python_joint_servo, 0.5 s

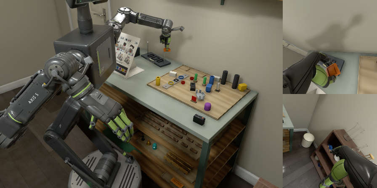R joints -35 75 80 119 90 -98 15, 314 -462 359, 0 0 -100, 100 0 0, 96, tips 15 -12 123, 21 106 124, 4 106 125, -13 107 122, -28 104 102. L joints 65 100 -75 100 57 -90 108, 288 657 174, 1 0 -100, 24 -97 0, 34, tips 15 -23 124, 23 -71 125, 7 -71 125, -10 -42 56, -22 -42 51. Torso joints 442. Base. Camera 536 -904 801, -23 80 -55, 96 27 -1
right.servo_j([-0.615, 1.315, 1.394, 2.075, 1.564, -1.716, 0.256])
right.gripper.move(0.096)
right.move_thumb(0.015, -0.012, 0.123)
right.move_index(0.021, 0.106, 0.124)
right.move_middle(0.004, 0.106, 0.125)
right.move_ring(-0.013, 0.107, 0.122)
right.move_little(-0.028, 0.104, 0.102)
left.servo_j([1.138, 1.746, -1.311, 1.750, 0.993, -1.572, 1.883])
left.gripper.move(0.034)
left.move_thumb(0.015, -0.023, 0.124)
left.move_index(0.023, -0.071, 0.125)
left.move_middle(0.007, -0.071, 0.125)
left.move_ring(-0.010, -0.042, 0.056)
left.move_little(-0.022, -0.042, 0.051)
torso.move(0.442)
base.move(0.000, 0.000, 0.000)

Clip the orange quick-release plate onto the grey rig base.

right.servo_j([-0.616, 1.314, 1.392, 2.077, 1.562, -1.714, 0.256])
left.servo_j([1.149, 1.750, -1.350, 1.278, 1.084, -1.609, 1.901])
left.gripper.move(0.019)
left.move_thumb(0.018, -0.057, 0.112)
left.move_index(0.022, -0.053, 0.120)
left.move_middle(0.006, -0.054, 0.119)
left.move_ring(-0.010, -0.043, 0.055)
left.move_little(-0.021, -0.042, 0.051)
torso.move(0.443)
